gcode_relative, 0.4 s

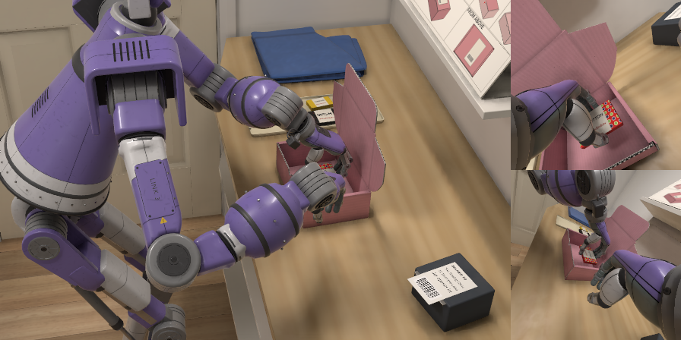R 420 -221 883, 9 15 -99, 49 85 17, 15, tips 15 32 125, 21 62 125, 4 62 125, -13 63 122. L 476 -52 838, 0 0 -100, -100 -6 0, 53, tips 15 -11 125, 21 -79 125, 4 -79 125, -12 -79 121. Base. Camera 56 -1505 2023, 14 78 -61, 99 -17 0

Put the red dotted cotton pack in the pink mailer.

T1 G91 G1 X0.0 Y0.0 Z0.0 A0.0 B0.0 C0.0 S14.9
T2 G91 G1 X0.6 Y-1.1 Z-55.9 A-0.2 B0.3 C0.6 S37.8
